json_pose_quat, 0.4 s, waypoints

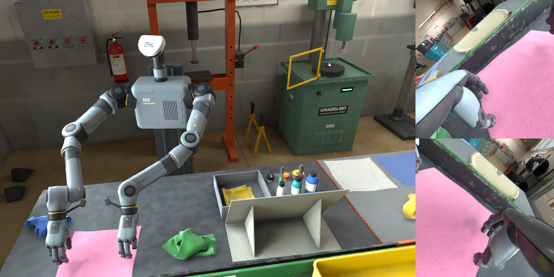R 759 -278 853, 0 0 -100, 99 13 0, 46, tips 17 15 123, 26 78 124, 6 78 124, -13 41 67. L 727 -48 851, 0 0 -100, -99 -13 0, 46, tips 16 -15 123, 26 -78 124, 6 -78 124, -13 -40 67. Base. Camera 1497 336 1782, -86 -7 -50, -6 100 -4
{"right": {"position": [0.759, -0.278, 0.853], "rotation": [0.001, 0.660, 0.751, 0.001], "gripper": 0.046, "thumb": [0.017, 0.015, 0.123], "index": [0.026, 0.078, 0.124], "middle": [0.006, 0.078, 0.124], "ring": [-0.013, 0.041, 0.067]}, "left": {"position": [0.727, -0.048, 0.851], "rotation": [0.000, 0.752, -0.660, -0.001], "gripper": 0.046, "thumb": [0.016, -0.015, 0.123], "index": [0.026, -0.078, 0.124], "middle": [0.006, -0.078, 0.124], "ring": [-0.013, -0.040, 0.067]}, "base": [0.000, 0.000, 0.000]}

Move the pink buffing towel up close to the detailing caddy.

{"right": {"position": [0.759, -0.279, 0.836], "rotation": [0.002, 0.661, 0.750, 0.001], "index": [0.027, 0.077, 0.124]}, "left": {"position": [0.728, -0.049, 0.833], "rotation": [0.000, 0.752, -0.659, 0.000], "thumb": [0.017, -0.015, 0.123], "index": [0.027, -0.077, 0.124]}}
